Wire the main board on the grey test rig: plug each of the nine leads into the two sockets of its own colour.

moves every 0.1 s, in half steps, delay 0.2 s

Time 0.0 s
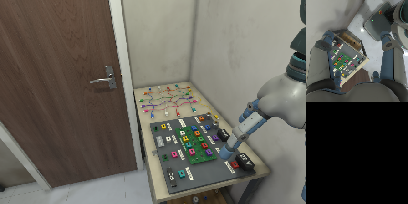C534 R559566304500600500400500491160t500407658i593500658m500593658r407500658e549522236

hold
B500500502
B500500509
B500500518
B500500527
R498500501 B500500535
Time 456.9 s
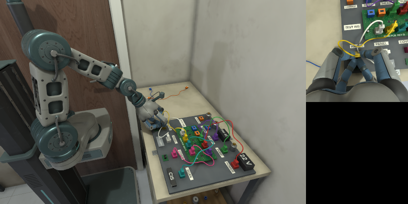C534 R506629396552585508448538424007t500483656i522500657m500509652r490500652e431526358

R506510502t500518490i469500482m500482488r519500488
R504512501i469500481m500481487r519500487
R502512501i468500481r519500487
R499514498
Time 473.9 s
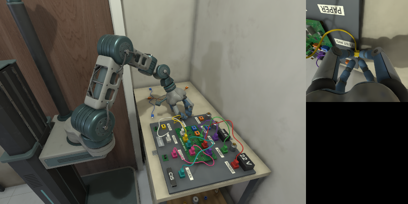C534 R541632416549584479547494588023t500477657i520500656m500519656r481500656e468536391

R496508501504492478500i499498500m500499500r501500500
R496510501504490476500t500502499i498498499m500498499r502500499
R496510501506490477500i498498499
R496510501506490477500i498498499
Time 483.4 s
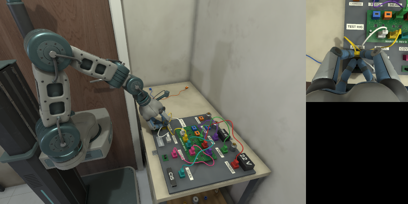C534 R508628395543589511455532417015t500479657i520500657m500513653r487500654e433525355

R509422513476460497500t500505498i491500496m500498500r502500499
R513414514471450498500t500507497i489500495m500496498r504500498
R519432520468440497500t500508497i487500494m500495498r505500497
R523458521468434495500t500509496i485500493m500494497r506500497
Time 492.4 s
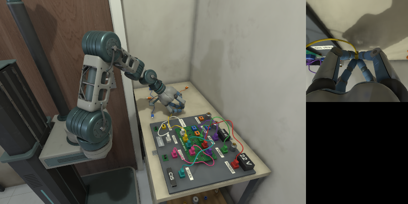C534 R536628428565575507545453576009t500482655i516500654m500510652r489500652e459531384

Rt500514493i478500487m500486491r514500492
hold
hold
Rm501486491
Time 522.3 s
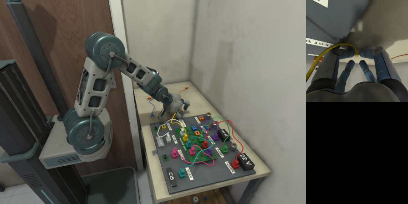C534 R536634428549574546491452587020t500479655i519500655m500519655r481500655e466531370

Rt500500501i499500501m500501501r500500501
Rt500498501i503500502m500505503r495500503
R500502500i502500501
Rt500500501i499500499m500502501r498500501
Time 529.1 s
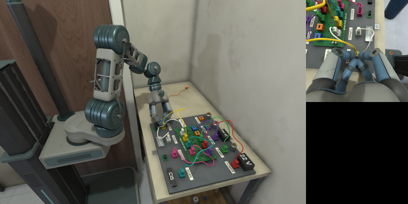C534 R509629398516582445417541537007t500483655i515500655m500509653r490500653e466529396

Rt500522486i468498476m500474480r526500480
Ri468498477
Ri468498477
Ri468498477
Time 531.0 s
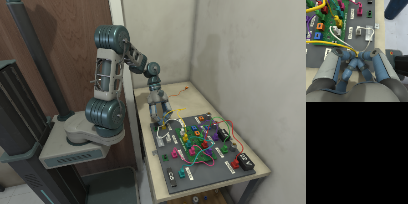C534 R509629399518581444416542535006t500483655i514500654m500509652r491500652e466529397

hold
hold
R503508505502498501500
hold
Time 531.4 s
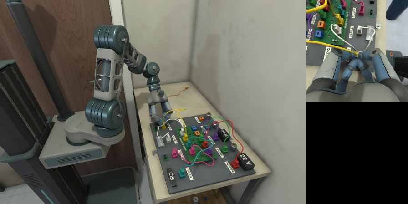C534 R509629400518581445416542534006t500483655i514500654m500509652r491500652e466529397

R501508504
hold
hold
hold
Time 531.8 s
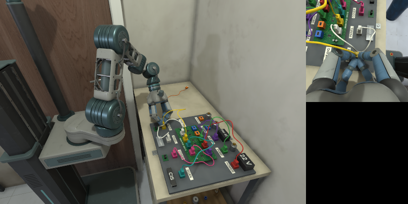C534 R509629399518581445416542534006t500483655i514500654m500509652r491500652e466529397

hold
R501508502
R501508502502494501500
R503508505502490501500
R505508505502496501500
R507508506504504501500e506510500
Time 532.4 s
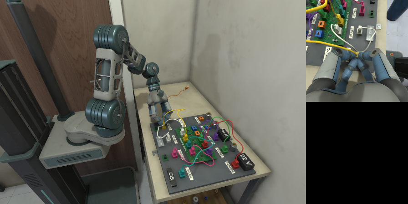C534 R509629399520581445415542531006t500483655i514500654m500509652r491500652e465529397

R505508505504508501500
R503508505502508501500
R503508505502502501500
R501508504502494501500
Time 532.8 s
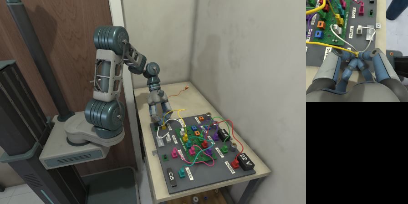C534 R509629399517581444417542536006t500484655i514500654m500509652r491500652e466530397

R501508502502492501500
hold
R503508505
hold
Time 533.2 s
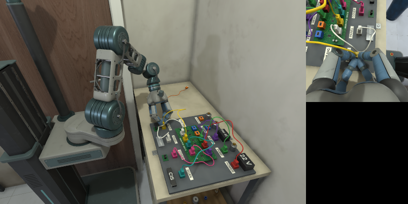C534 R509629399518581445416542534006t500484655i514500654m500509652r491500652e466530397

hold
R503510505
R503512505
R503514505
R503516503
hold
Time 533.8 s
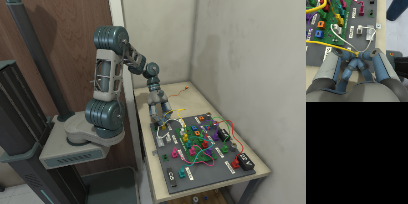C534 R509630400518581444416542534006t500483655i514500654m500508652r491500652e466530398

hold
hold
R504512501
R504514499
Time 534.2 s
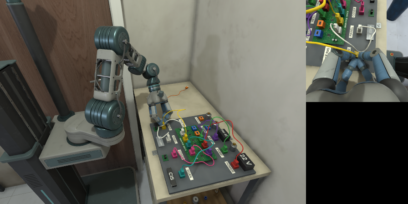C534 R509630400518581445416542534005t500483655i514500654m500508652r491500652e466530398

R504516499
R504518499
R504518499
hold
hold
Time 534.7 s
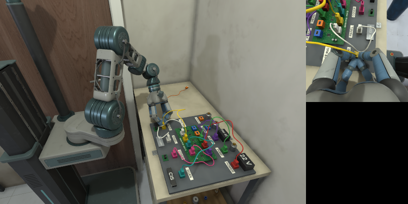C534 R509630400519581445416542534005t500483655i514500654m500508651r491500652e466530398

R505518497501504502500t500524485i465500473m500473478r529500477
R505518497501510502500t500525484i464500472m500472477r529500476
R505518495502512501500
R506520493502510501500
R506520493502502501500
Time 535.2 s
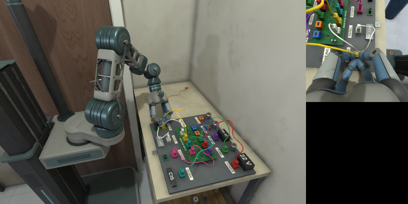C534 R509631400515581444418542539005t500484655i514500654m500508651r492500652e467531398

R506520493501492502500
R505520495501484502500
R505520495502480501500
R505520495502480501500
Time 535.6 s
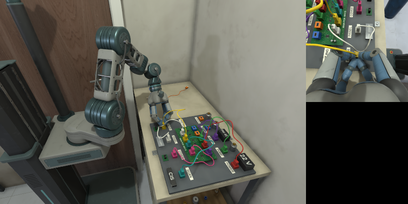C534 R509631400517581444416542536005t500484655i514500654m500508651r492500652e467531398

R505520495502482501500
R505520495501492502500
R505520495501502502500
R507520496501510502500
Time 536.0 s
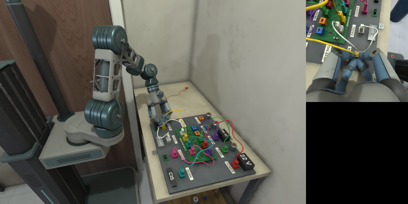C534 R508631400522582447414542528005t500483655i514500654m500508651r491500652e465530396

R507520496502512501500
hold
hold
R507514498502506501500
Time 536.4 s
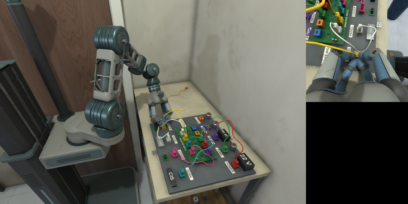C534 R509631400518582445416542534005t500483655i514500654m500508651r492500652e466530397

R507508498502512501500
R505504497502512501500
R504502499
R502500499500490500500
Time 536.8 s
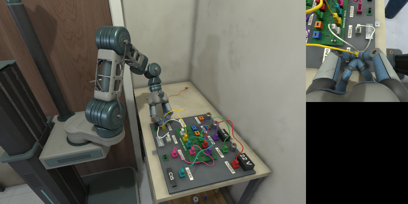C534 R509630400514582444418541540005t500484655i514500654m500508651r492500652e467531398

R501498498500478500500
R499498498500480500500
R500498500500488500500
R502498501501500498500
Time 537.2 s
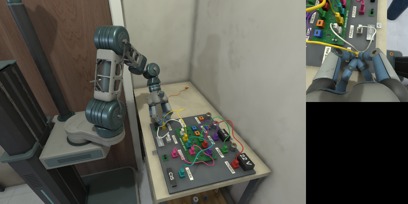C534 R509630399520582446414541530005t500484655i514500654m500508651r492500652e465530396

R504498501501510498500
hold
R502498501500504500500
R502498501
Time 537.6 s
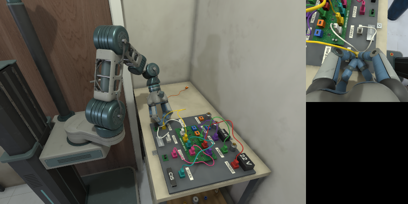C534 R509630399518582445415541534005t500484655i514500654m500508651r492500652e466530397

hold
hold
R502504501
R502508501
R502506501508500502500
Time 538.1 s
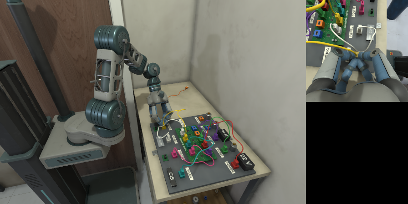C534 R509630399517582446415541535005t500484655i514500654m500508651r492500652e466530397

R502504499517500505500
R502504499521498506500
R502502499521498506500t500519488i472500480m500477483r523500483
R502504501t500507497i490500495m500492495r508500495
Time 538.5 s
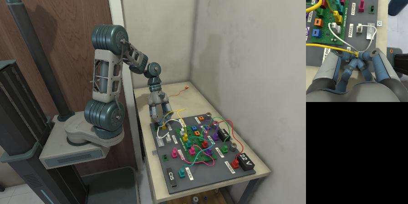C534 R509630399515587453415535538005t500484655i514500654m500508651r492500652e465528391

R502504501506500502500t500499500i501500500m500501500r499500500
R502496501502504501500m500500499
R502488499502508501500t500495502i505500502m500505505r495500505
R503480497501512502500m500505505
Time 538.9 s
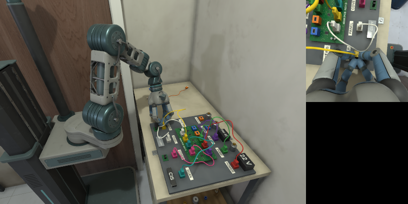C534 R509630400513590458414532540010t500481655i517500655m500511652r489500653e464527387

R503478497501514502500i504500502
R504486499500512500500t500503499i495500498m500497499r503500498
R502494499t500516492i477500487m500479486r522500486
R502498501500502500500t500503501i497500501m500499501r501500501
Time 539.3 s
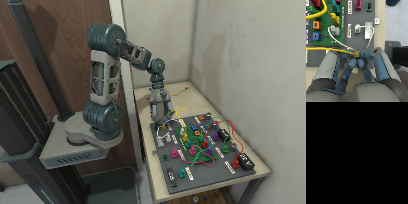C534 R509626399509590457418531548018t500478657i520500657m500515657r485500657e464527386

R500502500t500500502i502500503m500503503r497500503
R500506500t500498503i503500504
R500510500t500503501i500500502
R500514500t500504498i494500497m500492496r507500496
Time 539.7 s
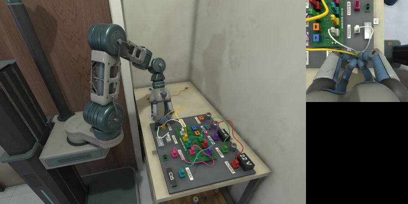C534 R509626399509590457418531549012t500483657i515500657m500514657r487500657e465527386

R500516500t500504498i493500497m500491496r508500497
R502520501t500504498i492500497r508500497
R502522501
R502522501t500505498i492500497m500493497
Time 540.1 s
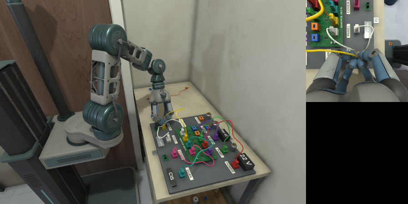C534 R509628399509590457419531549008t500484657i515500657m500511656r490500656e465527387

Rt500507497i489500495m500492496r508500496
Rt500507497i487500494m500491495r509500495
Rt500508496i486500493m500490494r510500494
Rt500509496i485500493m500488494r511500494
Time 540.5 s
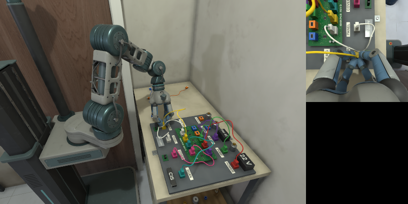C534 R509630399509590457418531549008t500483657i517500658m500511656r490500656e466528388

Ri484500492m500487493r512500493
R501508498t500510495i483500491m500486492r513500492
Rt500509495i485500492m500489493r511500493
Rt500502498i494500496m500499497r501500497
Rt500495500i504500499m500510500r490500500
R501508498t500492501i508500500m500514502r486500502
Rt500492501i508500500
Rt500495501i507500501
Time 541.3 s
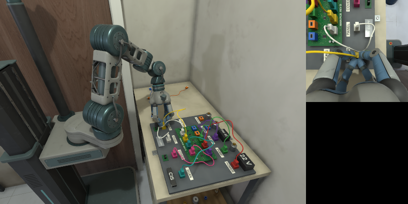C534 R509630399509590457418531549014t500481656i518500657m500514655r486500655e466528388

Rt500499500i503500500m500505501r495500501
Rm500505501
Ri499500500m500505501r495500501
R499500502
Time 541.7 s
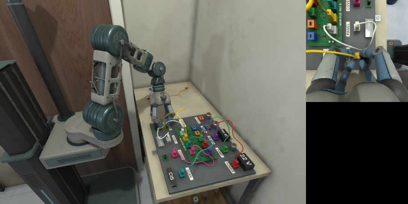C534 R509631399509590457418531549028t500475657i525500657m500523656r477500657e466528388

R499496502m500505501
R500490500m500505502r495500502
R499484510t500499500i501500500r497500501
R496480530m500500501r499500500
R492476545m500498499r501500499
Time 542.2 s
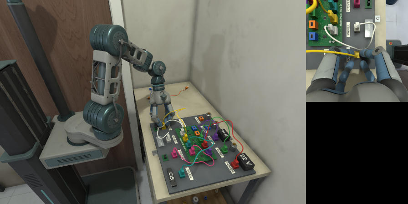C534 R509628401509590458418531549034t500475657i525500657m500528658r473500658e465528388

R491472549m500498499
R494466552500502500500
R498462562501504498500r501500500
R511464574505512497500
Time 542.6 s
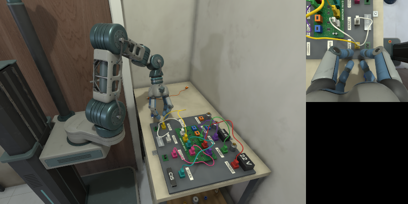C534 R508623410509590458419531549032t500474657i525500657m500526657r474500657e465527392

R531470583510520494500
R546474588513526491500e531524560
R550476589513528489500
R548478588513528489500
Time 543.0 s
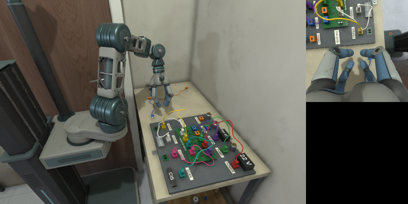C534 R514615429507593463429530563032t500474657i525500657m500526657r475500657e469530403

R550478589513530491500
R552478589515530492500t500498500i502500500m500502500r498500500
R552480589517528490500
R555484588522526487500
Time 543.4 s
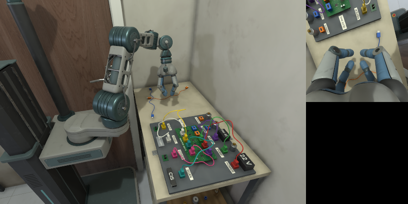C534 R523611446505595471444527578033t500474657i526500657m500526657r474500657e475535419

R558492584528524483500
R561496581534524480500e529554492
R563496580539524480500e530570488
R562496584540522482500e529582492
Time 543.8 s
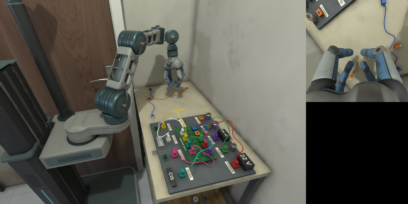C534 R536609467512599490465513593036t500472657i527500657m500528657r473500657e481542425

R561496585542522483500e529594500
R559506581542522485500e529612506
R558526576541520486500e533636509
R552546566536516489500
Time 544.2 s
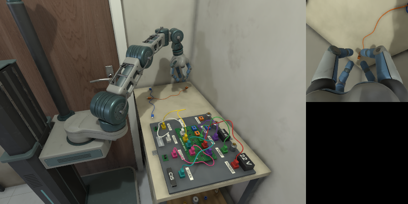C534 R547609483522597512479493598036t500472657i527500657m500528658r473500657e487560427

R541560553530514490500e521608477
R530562542525510492500e516566457
R520556533522508496500e512540466
R513542527517504498500e507524475
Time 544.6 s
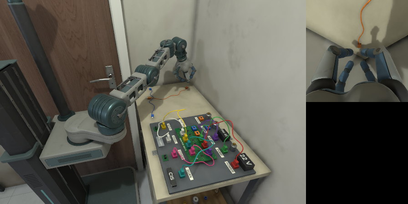C534 R557620496530591529489474596036t500472657i527500657m500528658r473500657e493581425

R506524516e506510487
Re502504492
hold
hold
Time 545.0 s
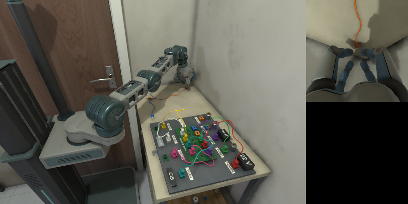C534 R559625500532588534491467594036t500472657i527500657m500528658r473500657e494584423

hold
R499506498511500491500e485508473
R499514498520500481500e466514451
R496516493523500477500e458516443
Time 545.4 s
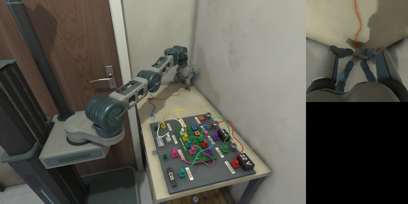C534 R559626500535585538489463592036t500472657i527500657m500528658r473500657e493585420

R495514496523498477500e456516448
R496518499522498481500e464518457
R496518499519498484500e470512467
R498522499e482504483
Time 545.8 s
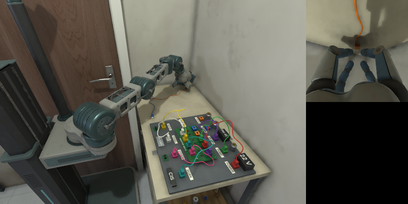C534 R558629499546572552482451585036t500472657i527500657m500528658r473500657e485588410

R500522500503500497500t500505500i496500500m500495500r505500500
R502518501
R501512498t500505500i496500500m500495500
R500510500t500503500i496500500m500496500r504500500
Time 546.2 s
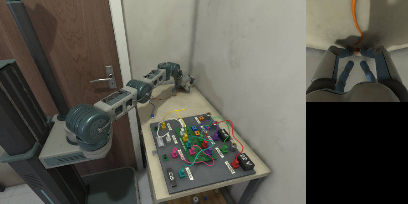C534 R558633499548569554480449584028t500477657i524500657m500524658r476500657e482589407

R500510500t500502499i497500499m500496498r504500498
Rm500496498
Ri498500499
R500510500
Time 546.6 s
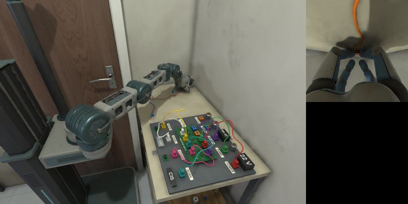C534 R558633499549569554480449583022t500479656i522500656m500520656r480500656e482590407

hold
R500508500
R500506500
hold
R500504500
R500502500
R500498500
R501496498
R501490498
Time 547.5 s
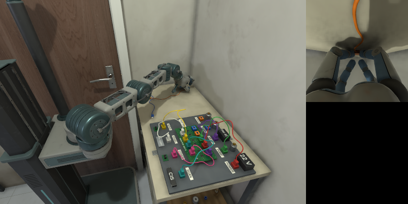C534 R558633499548569554481449584021t500478657i522500656m500519656r481500655e482589408

R500486500
R499482502
R500482500
R501482498
